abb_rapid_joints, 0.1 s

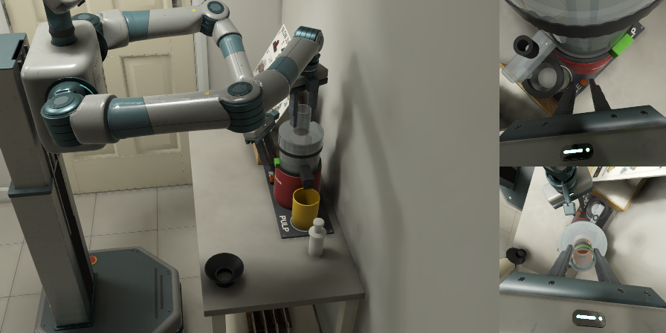R joints 98 16 -90 72 -84 94 125, 709 -65 319, 0 0 -100, 93 36 0, 51. L joints 88 22 -114 101 -114 52 52, 636 18 86, 27 -22 -94, -61 -79 1, 34. Torso joints 741. Base. Camera 354 -1388 1242, 11 77 -63, 99 -14 0
T_ROB_R: MoveAbsJ [97.9,15.9,-90.2,71.6,-83.7,94.1,124.7], vmax, fine, tool0;
T_ROB_R: g_MoveTo 51.3;
T_ROB_L: MoveAbsJ [88.1,21.9,-113.6,100.8,-114.2,52.4,52.1], vmax, fine, tool0;
T_ROB_L: g_MoveTo 34.0;
Set_torso [740.5];
Set_base [0.0,0.0,0.0];

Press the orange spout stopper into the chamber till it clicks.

T_ROB_R: MoveAbsJ [97.9,15.8,-90.1,71.5,-83.6,94.2,124.6], vmax, fine, tool0;
T_ROB_R: g_MoveTo 41.0;
T_ROB_L: MoveAbsJ [87.2,21.7,-113.7,100.3,-115.8,51.9,52.8], vmax, fine, tool0;
